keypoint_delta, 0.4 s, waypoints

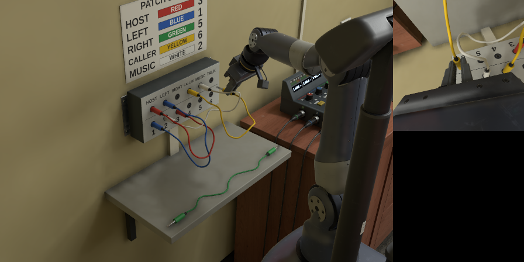R 103 723 1386, -37 86 36, -69 1 -72, 13. Camera 953, 0 53 85, 100 0 0

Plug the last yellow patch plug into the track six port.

R494531497490499490508499509
